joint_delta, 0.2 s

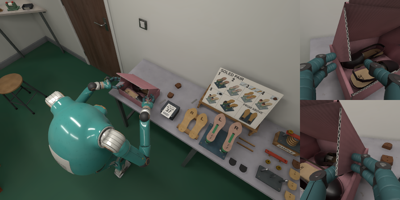R joints 18 28 -7 133 -157 53 -79, 512 -161 137, 87 40 -30, 41 -91 -2, 0, tips 0 -8 145, 12 10 146, -12 8 146. L joints 17 21 -6 135 -152 57 -90, 493 129 139, 83 -48 -30, -50 -87 1, 54, tips 0 37 146, 12 -35 146, -12 -35 147. Torso joints 450. Base. Camera -90 -584 1213, 45 31 -84, 55 -83 -2

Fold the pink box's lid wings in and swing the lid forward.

R504504497495509503497499t500512494i500482492m500493498 L459536531525546481494500t500500500i500500500m500500500 B500500500
